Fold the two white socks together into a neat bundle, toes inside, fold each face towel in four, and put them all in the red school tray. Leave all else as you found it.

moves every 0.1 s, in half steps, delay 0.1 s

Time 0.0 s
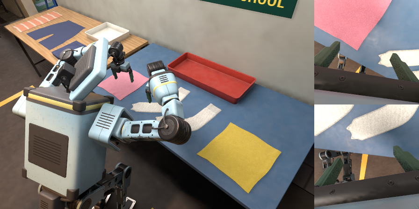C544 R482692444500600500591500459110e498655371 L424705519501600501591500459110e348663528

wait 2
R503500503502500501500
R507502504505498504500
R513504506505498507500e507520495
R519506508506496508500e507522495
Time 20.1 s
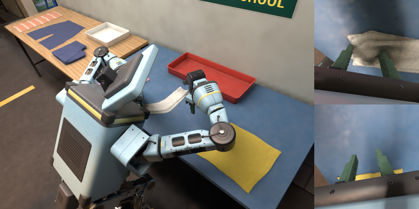C544 R528711446500600500570500571040e543674373 L441736483501600500599499486056e393673543

L499510502500500503490
L497510500500500503490
L497510500500500503490
L494510500500500506490
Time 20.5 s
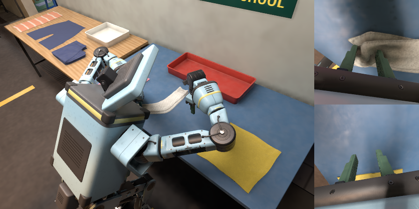C544 R529711446500600500570500571040e543674373 L442736483502600500599498486037e393674544

L494510500500502506490
L496510502502502504490
L496510502500500503490
L494510500500500503490
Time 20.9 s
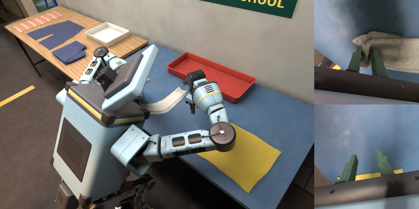C544 R528711446500600500570500571040e543674373 L442736483502600500599498486018e393674544

L494510500502500504491
L496510502502500504494
L496510502500500503495
R500500500
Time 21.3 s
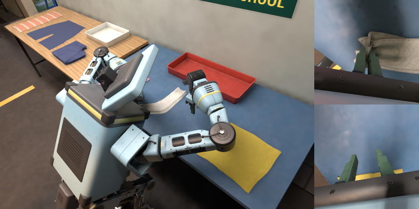C544 R528711446500600500570500571040e543674373 L442736483501600500599499486006e393674543

hold
hold
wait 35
L503496503500498503500
L513474506500494503500
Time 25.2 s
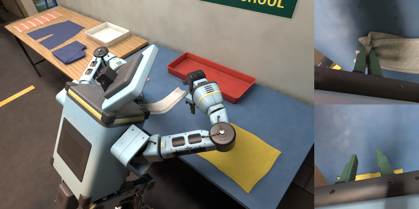C544 R528711446500600500570500571040e543674373 L442736483501600500599499486006e393673543

L529450509502492501500e508466491
L542436512502488501500e516460485
L558436516500482500500e523466483
L575444520500474500500e533470481
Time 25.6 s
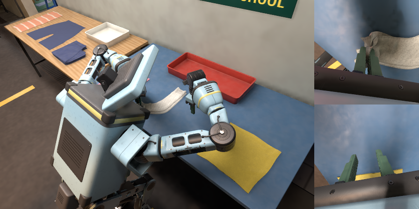C544 R528711446500600500570500571040e543674373 L449725486500600500600500494006e396666541

L586454526500468500500e541476477
L591462526500468500500
L593474527502468501500
L597490528500466503500
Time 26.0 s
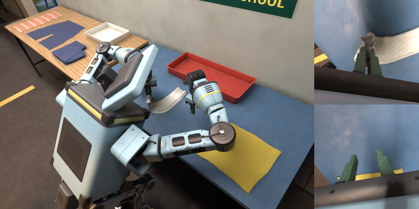C544 R528711446500600500570500571040e543674373 L468715491500600500598501517006e407662535

L597510528499466504500
L596528527499466504500
L587538525499468504500
L578540522498472506500e559522459
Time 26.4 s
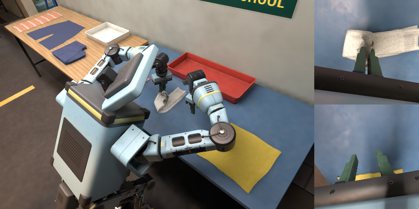C544 R529711446500600500570500571040e543674373 L489718497496600498591505542006e422667527

L568542519498476506500
L555544516498482506500
L542546512496486505500
L536542510496490505500
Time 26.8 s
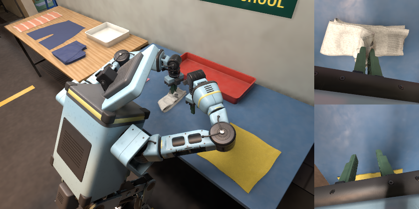C544 R529711446500600500571500571040e543674373 L503727501491599494582511556006e433673519

L525530508497492503500
L511514502
hold
hold
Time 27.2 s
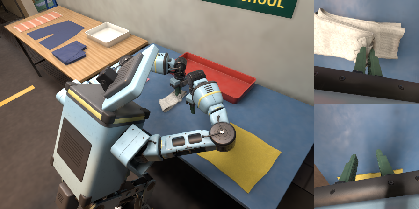C544 R528711446500600500570500571040e543674373 L507732502489599491579514560006e436676515

hold
hold
L500502500500500500539
hold
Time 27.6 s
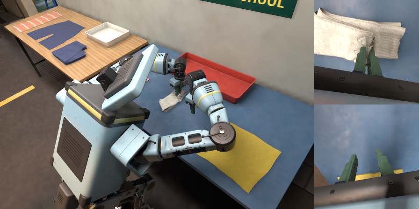C544 R528711446500600500570500571040e543674373 L507732502489599491579514560016e436676515

hold
hold
L500496500
L502476501
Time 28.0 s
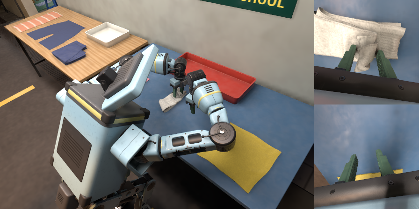C544 R528711446500600500570500571040e543674373 L507732502489599491579514560045e436676515

L502452501
L489436491504504495500
L471432478506510490507
L455448467507514485500
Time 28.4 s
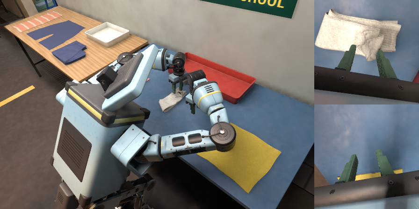C544 R529711446500600500571500571040e543674373 L504719500493600494582509557047e432669518

L446472459510518482500
L438482452511520481505
L433482445511520481500
L438484449511518481503e452466522
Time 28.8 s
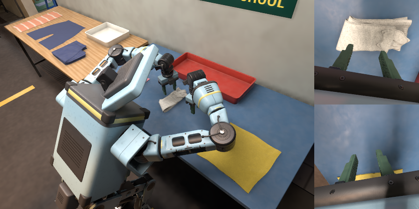C544 R529711446500600500570500571040e543674373 L491714490508600503589492545057e420661526

L452488461507514485500e465472513
L468492475503510490500
hold
hold
